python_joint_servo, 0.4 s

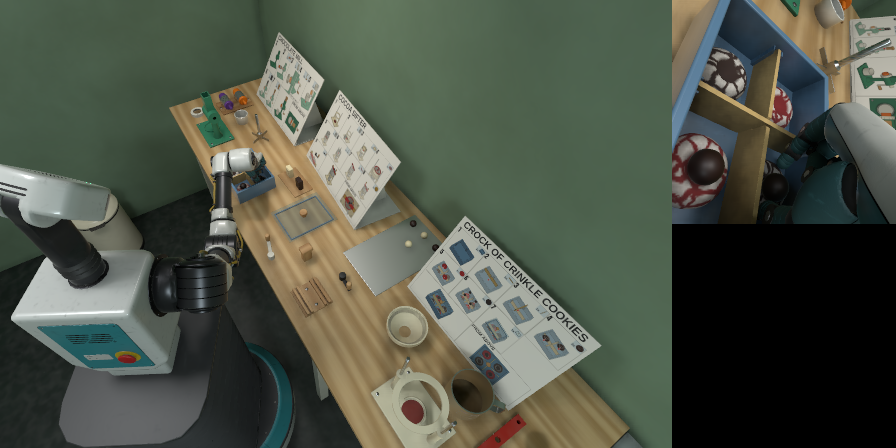R joints 44 -8 71 -12 -71 -17, 669 -190 38, 7 -25 -96, 97 25 0, 19, tips 15 24 125, 16 70 126, 7 44 69, -9 39 63, -22 41 56. Torso joints 295. Base. Camera -345 -441 1072, 60 -3 -80, -4 -100 0
arm.servo_j([0.763, -0.139, 1.233, -0.203, -1.233, -0.295])
arm.gripper.move(0.019)
arm.move_thumb(0.015, 0.024, 0.125)
arm.move_index(0.016, 0.070, 0.126)
arm.move_middle(0.007, 0.044, 0.069)
arm.move_ring(-0.009, 0.039, 0.063)
arm.move_little(-0.022, 0.041, 0.056)
torso.move(0.295)
base.move(0.000, 0.000, 0.000)

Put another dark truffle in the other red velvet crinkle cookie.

arm.servo_j([0.779, -0.140, 1.260, -0.201, -1.276, -0.301])
arm.gripper.move(0.018)
arm.move_index(0.016, 0.069, 0.126)
arm.move_middle(0.006, 0.044, 0.072)
arm.move_ring(-0.009, 0.041, 0.066)
arm.move_little(-0.021, 0.039, 0.060)
